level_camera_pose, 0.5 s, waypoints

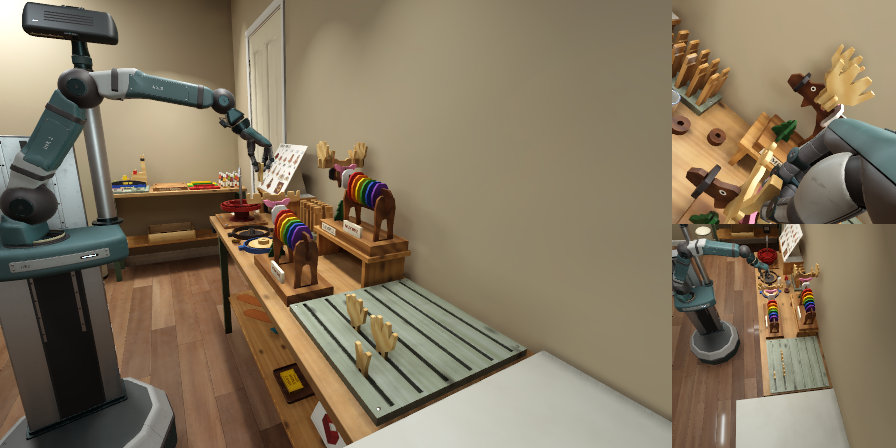R -261 111 1130, 0 100 -1, 91 0 42, 4, tips 15 37 125, 25 55 126, 6 57 125. Base. Camera 1254, 1 26 97, 100 -3 0
R435528533500600499591500542004t500500500i500500500m500500500 B500500500

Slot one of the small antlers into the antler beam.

R435534532501600500591499541000t503514496i497491496m500495497
